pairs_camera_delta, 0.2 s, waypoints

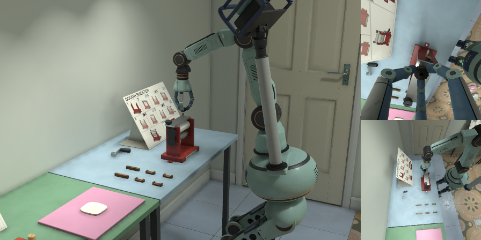R 13 -59 2240, 1 95 30, 76 19 -62, 24, tips 0 -19 146, 18 11 146, -17 10 146. Base. Camera 835, -1 -95 -30

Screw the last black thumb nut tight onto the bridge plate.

position x=-1 y=+2 z=+2 grip=-15 thumb thumb_x=+0 thumb_y=+20 thumb_z=-11 index index_x=-25 index_y=-14 index_z=-16 middle middle_x=+25 middle_y=-15 middle_z=-17 | base forward=+0 left=+0 turn_left=+0.0
